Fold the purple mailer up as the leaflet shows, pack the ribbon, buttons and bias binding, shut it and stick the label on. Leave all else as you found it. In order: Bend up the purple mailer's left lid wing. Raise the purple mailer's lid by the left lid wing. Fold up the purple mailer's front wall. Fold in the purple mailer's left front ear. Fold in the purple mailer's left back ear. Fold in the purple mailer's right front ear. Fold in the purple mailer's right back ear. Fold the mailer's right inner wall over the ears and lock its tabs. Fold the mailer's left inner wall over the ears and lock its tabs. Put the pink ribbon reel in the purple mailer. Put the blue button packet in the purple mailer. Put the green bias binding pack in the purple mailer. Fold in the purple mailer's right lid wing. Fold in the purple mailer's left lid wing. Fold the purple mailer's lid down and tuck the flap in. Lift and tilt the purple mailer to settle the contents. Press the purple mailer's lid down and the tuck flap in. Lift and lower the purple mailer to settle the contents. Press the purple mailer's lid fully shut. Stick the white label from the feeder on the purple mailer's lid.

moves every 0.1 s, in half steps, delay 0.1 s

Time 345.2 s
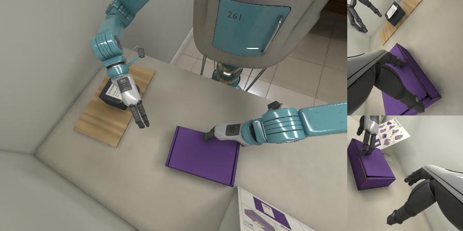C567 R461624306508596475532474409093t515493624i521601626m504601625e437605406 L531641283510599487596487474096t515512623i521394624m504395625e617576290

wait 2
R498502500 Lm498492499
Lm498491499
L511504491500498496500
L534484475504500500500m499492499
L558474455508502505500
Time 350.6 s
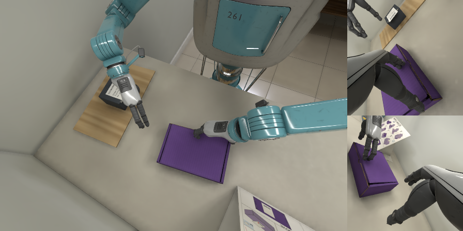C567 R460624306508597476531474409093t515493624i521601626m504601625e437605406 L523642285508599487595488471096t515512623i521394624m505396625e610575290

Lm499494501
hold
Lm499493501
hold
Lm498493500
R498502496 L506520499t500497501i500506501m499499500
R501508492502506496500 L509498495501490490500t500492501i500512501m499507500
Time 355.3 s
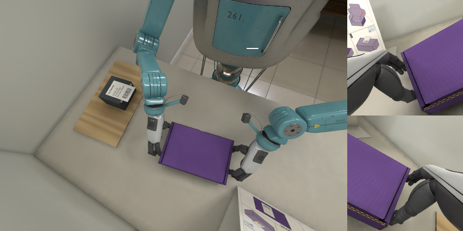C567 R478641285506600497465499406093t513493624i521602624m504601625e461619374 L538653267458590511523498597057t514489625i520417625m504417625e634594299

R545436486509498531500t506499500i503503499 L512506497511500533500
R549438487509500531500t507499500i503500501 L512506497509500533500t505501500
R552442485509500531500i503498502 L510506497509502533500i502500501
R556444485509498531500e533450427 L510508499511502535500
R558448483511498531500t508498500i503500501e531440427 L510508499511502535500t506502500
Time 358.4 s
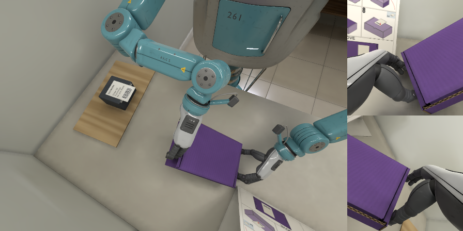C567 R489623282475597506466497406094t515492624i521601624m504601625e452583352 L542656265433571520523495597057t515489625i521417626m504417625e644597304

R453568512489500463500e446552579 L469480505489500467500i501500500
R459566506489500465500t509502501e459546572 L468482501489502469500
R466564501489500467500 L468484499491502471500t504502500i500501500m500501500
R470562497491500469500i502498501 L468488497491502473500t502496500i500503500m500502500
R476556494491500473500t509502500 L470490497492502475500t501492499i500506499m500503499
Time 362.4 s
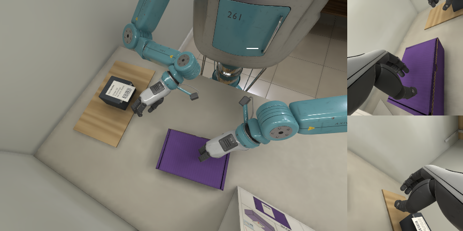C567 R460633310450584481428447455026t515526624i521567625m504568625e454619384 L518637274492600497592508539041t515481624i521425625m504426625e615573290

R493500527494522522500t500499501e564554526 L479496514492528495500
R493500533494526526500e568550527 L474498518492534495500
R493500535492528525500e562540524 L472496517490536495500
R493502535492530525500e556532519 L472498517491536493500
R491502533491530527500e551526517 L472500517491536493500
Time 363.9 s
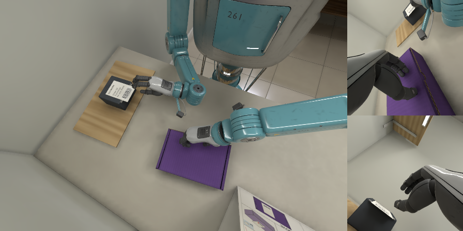C567 R453633335410540519460409508029t515525625i521569625m504569625e489637394 L506643281497599486599502487042t515482624i521425625m504426625e599574291

hold
R498502498
R501500494502498498500t500497499i500503500m500503500 L504518498t500498500i500499500m500499500
R504496480503488488500t500491499i500509500m500509500e521504508 L506498501498500502500t500507502i500491502m500491502
R509490469504476478500t500486499i500514500m500514500e529504513 L508480503492500503500t500519502i500478502m500477502
R511486465504472474500t500488500 L511474509485500505500t501526500i500474500m500472500
R511484465504472474500 L513478515480500504500t500524497m500477498
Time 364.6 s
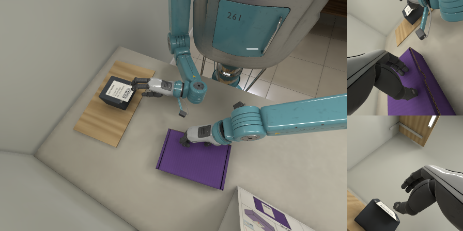C567 R454632329414550510450413501048t515515624i521579625m504579625e493638396 L508640281496598482599502487068t515493626i521410628m504411627e602571290

R512486463504472474500 L513490515478502502500i500489497
R512488463504472476500e486498497 L513494513478502502500m500495499
R512488463506472476500e481498492 L515496513478500502500
R510488463506470474500 L513498515478500502500
R510488463504472474500 L513498515478500502500
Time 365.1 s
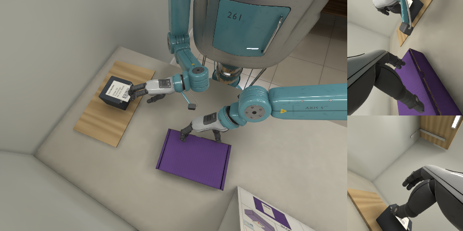C567 R458629319428569492434428481058t515510624i521583625m504583625e491637395 L511638285494592462599501486096t515512623i521394624m504394625e606571289

R509486465504472474500 L513498513478500502500
R510488463504472474500 L513498513480500500500
R510490463504472474500e486494481 L513498513480500500500
R510494463504472474500e474492477 L513500513478500502500
R508498463504472476500e460488476 L513502513478500502500
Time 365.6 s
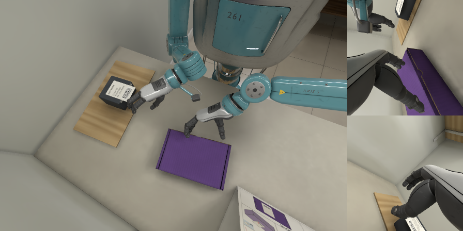C567 R461626308450584479426446460058t515510624i521583625m504583625e488636390 L515637288492583445599500486096t515512623i521394624m504394625e609576290

R508502461504472476500e446482477 L513502513478500502500
R508504461506472474500e442478478 L513502513478500502500
R508508463507472473500e460482482 L513504511478500500500
R510512463505472472500e477490486 L513506511478500500500
R510512461504472474500 L511508511478500502500
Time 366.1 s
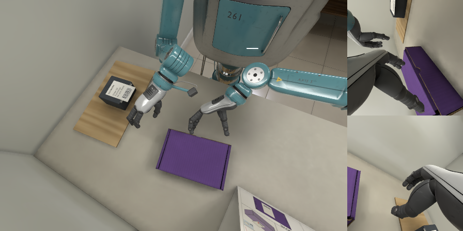C567 R464628298477594474429466438058t515510624i521583625m504583625e477631384 L518637291491570429599499486096t515512623i521394624m504394625e609581291

R508512459504472474500 L511510509478500502500
R508512459504472474500 L511510509478500502500
R510514461504472474500 L511512509478500502500
R510514461504472474500 L511514507478500502500e491518507
R508514461504472474500 L512516505478500500500
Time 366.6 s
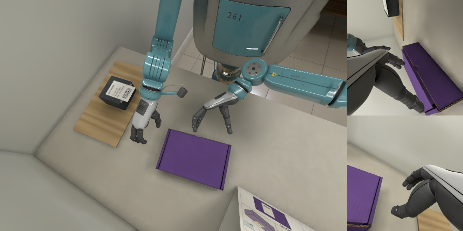C567 R468632287507597477442485420058t515510624i521583625m504583625e473628378 L521639293490553416599498487096t515512623i521394624m504394625e608587293

R508514459504472474500 L510518503478500500500
R510522459504472474500 L510520505478500502500
R515544465504476478500 L512518505478500502500
R519558474502484484500e497496494 L512518505478500502500
R511548485501492492500e496500502 L512518505478500502500
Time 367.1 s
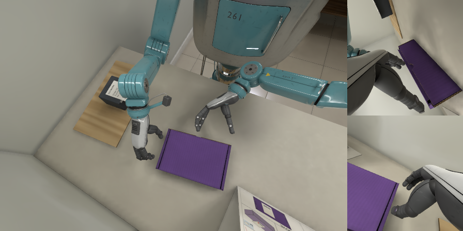C567 R472639277532594486461500408058t515510624i521583625m504583625e471624372 L524643293489535407599497487096t515512623i521394624m504394625e606594296

R502530496 L508516503480500500500
R500520500 L503510494488500499500
R500516500 L498504484
L496502480
R502514502 L494500479
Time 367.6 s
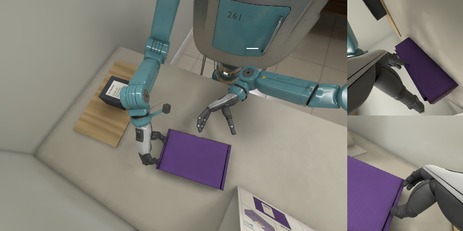C567 R473645276535593486463500407059t517509624i521583625m504583625e471624373 L525645292489523403599496487096t515512623i521394624m504394625e605596297

R502514502500500500500t498502500 L494500481
L494500483
L497500490
Rt497502500
hold
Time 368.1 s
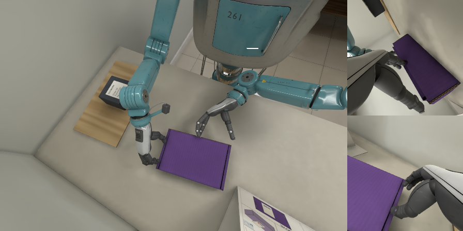C567 R473645276536593487463501407058t517510624i521583625m504583625e471624373 L524645288489524404599496487096t515512623i521394624m504394625e606595296

Rt496503501
R502514500
R502518500506500501500
R502522500510500499500t496503500 L498502498
R502522500508500499500 L497502494e494494497
Rt499501500i500500501 L495502493i499501500
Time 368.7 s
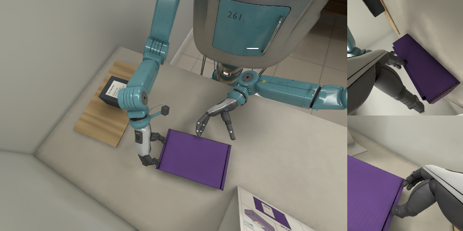C567 R472645275536593490463504407056t513511625i521582625m504583625e471623371 L524645288489524404599496487096t515512623i521394624m504394625e605595296

Rt502504500i500497501m500498500 L495500493500500502500
Rt502505499
Rt502503499i500498500 L499500494500500500500
Ri499500500 Li500498499
Rt500495500i499502500m500501500
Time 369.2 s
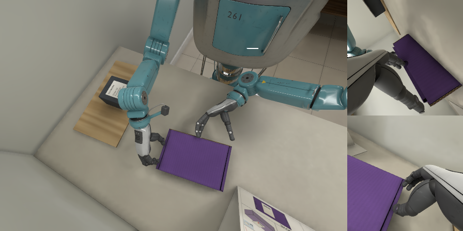C567 R472645275536593489463503407051t515516624i522581625m504581625e471623371 L523645288488524404599496486096t515513623i521396624m504394625e605595296

R504520504506500501500 Li500498499
R504522504504500500500i499503501
R504524504502500500500m500501500 Li500499500
R504524504502500500500t500496501 L501500492500500500500i500498499
L501498490500502500500i501500500
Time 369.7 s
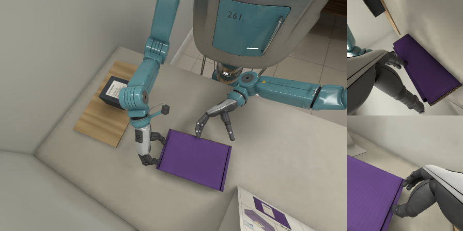C567 R472645275536592487463502407054t516514624i521582626m504583625e471624372 L523645288487524404599496486096t515513623i521394624m504394625e606594296

Rt499495501i499503500 L501490488502502500500i500501500
Rt499494500 L499482490i500503501
Rt498494500 L499478492502498498500i499505501
Rt498494500 L499478494504498498500i499506502
Rt497493500 L498478496504500498500i499500501
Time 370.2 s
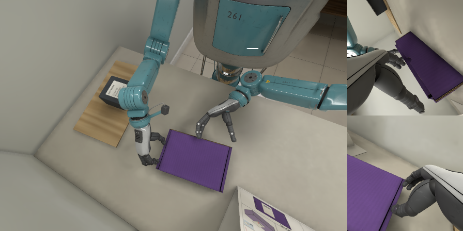C567 R472645275536592487463502407054t517513624i521582625m504583625e471624372 L523640286487526404599496485096t515513623i521398625m504394625e608591294

Ri500504500 L498478496504500498500i500497500
Rt497492500 L497478492i500496499e501478492
Rt496492500 L497478492504500500500e501478492
L497478492504500498500e503480492
Rt496491500i500505500 L499480492i500497499e505482494
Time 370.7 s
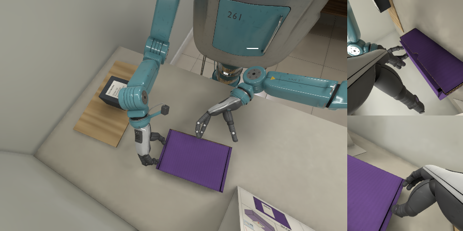C567 R472645275536592488463502407055t516512624i521582625m504583625e471624372 L523634285487529405599495485096t515513623i521397625m504394625e608585292

hold
Rt496493500 L498498498
Ri499505501
hold
hold
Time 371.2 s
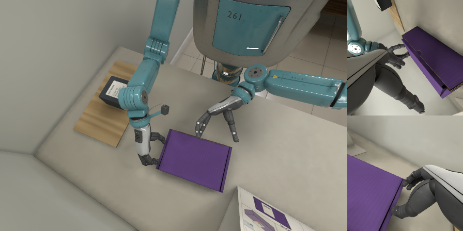C567 R472645275536592487463502407060t514508625i521582626m504583625e471624372 L523633284487529405599495485096t515513623i521395624m504394625e608584292

hold
Rt498497500 L498502496
Rt499498500
Ri500506500
Rt499499499
Ri500506499
Rt500500499 L500502496502500500500t500499500i500501500m500501500
